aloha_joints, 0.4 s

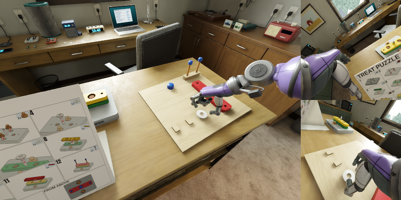R joints 96 102 -88 111 123 -40 -37, 372 -382 38, -12 21 -97, 87 49 0, 30, tips 16 16 107, 16 78 107, 6 44 74, -10 40 66. L joints 142 82 -70 105 89 -95 23, 453 398 347, 0 0 -100, -100 0 0, 96, tips 15 12 123, 21 -106 124, 4 -106 125, -13 -107 122. Torso joints 359. Base. Head -27 45. Camera 179 -37 440, 62 -32 -71, -46 -89 0
[2.487, 1.424, -1.218, 1.830, 1.553, -1.657, 0.399, 1.00, 0.015, 0.012, 0.123, 0.021, -0.106, 0.124, 0.004, -0.106, 0.125, -0.013, -0.107, 0.122, 1.684, 1.778, -1.540, 1.940, 2.139, -0.699, -0.649, 0.32, 0.016, 0.016, 0.107, 0.016, 0.078, 0.107, 0.006, 0.044, 0.074, -0.010, 0.040, 0.066, 0.359, 0.000, 0.000, 0.000, -0.477, 0.793]

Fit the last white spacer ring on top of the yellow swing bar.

[2.487, 1.424, -1.218, 1.830, 1.552, -1.657, 0.399, 1.00, 0.015, 0.012, 0.123, 0.021, -0.106, 0.124, 0.004, -0.106, 0.125, -0.013, -0.107, 0.122, 1.680, 1.775, -1.542, 1.939, 2.137, -0.694, -0.650, 0.31, 0.016, 0.015, 0.107, 0.016, 0.078, 0.107, 0.006, 0.044, 0.075, -0.010, 0.040, 0.066, 0.359, 0.000, 0.000, 0.000, -0.478, 0.793]
